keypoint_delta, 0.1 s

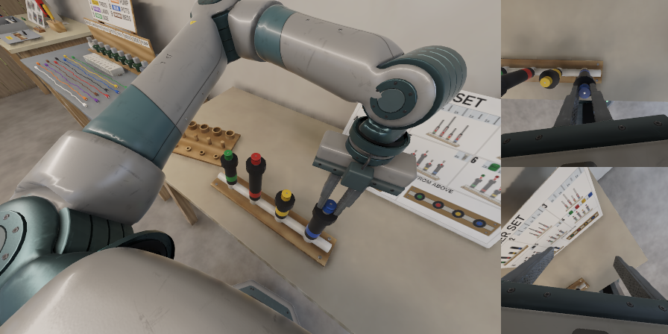R 566 150 240, 0 100 0, 9 0 -100, 128. L 171 359 193, 0 100 0, 88 0 -47, 24. Base. Camera 567, 0 77 64, 100 0 0

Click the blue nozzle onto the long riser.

R500500500500500500500500500 L500506500480499511522500489 B500500500
